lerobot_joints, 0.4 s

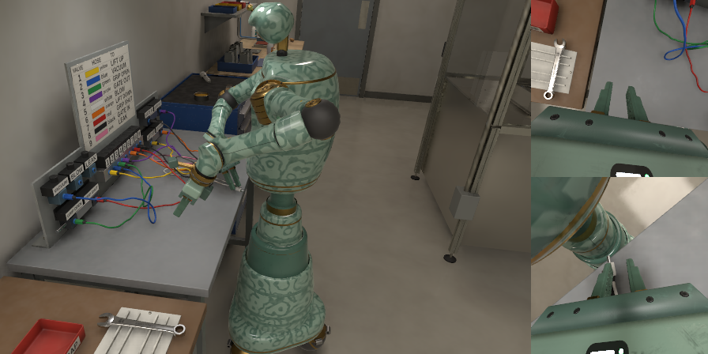R joints 60 17 -102 107 102 -78 -43, 191 24 35, -45 22 -87, 45 89 0, 26. L joints 69 126 -94 138 81 -41 31, 257 482 203, 50 0 -87, 0 -100 0, 26. Torso joints 422. Base. Camera -82 1394 827, 10 -88 -47, -99 -14 5
{"right_j1.pos": 59.9, "right_j2.pos": 17.0, "right_j3.pos": -101.8, "right_j4.pos": 107.3, "right_j5.pos": 101.5, "right_j6.pos": -77.8, "right_j7.pos": -42.6, "right_grip.pos": 23, "left_j1.pos": 69.3, "left_j2.pos": 125.9, "left_j3.pos": -93.9, "left_j4.pos": 137.6, "left_j5.pos": 80.9, "left_j6.pos": -40.6, "left_j7.pos": 31.0, "left_grip.pos": 23, "t1.pos": 421.9, "forward.pos": 0.0, "left.pos": 0.0, "turn_left.pos": 0.0}

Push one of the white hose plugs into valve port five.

{"right_j1.pos": 57.6, "right_j2.pos": 19.3, "right_j3.pos": -102.9, "right_j4.pos": 107.5, "right_j5.pos": 98.6, "right_j6.pos": -76.5, "right_j7.pos": -44.3, "right_grip.pos": 23, "left_j1.pos": 69.2, "left_j2.pos": 125.8, "left_j3.pos": -93.8, "left_j4.pos": 137.4, "left_j5.pos": 81.1, "left_j6.pos": -40.5, "left_j7.pos": 30.8, "left_grip.pos": 23, "t1.pos": 421.7, "forward.pos": 0.0, "left.pos": -0.1, "turn_left.pos": 0.0}
